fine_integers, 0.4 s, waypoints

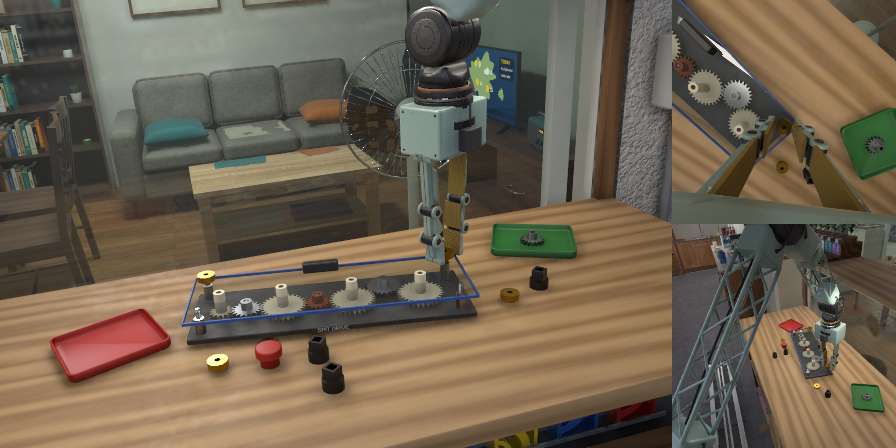R 665 391 70, 0 0 -100, 47 -88 0, 37. Base. Camera -227 786 495, 91 -22 -36, -26 -96 -7
66503,39082,7044,-30496,-7538,-67,3670,0,0,0

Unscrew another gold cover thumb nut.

66449,39067,7048,-31293,2930,-83,3675,1,0,0
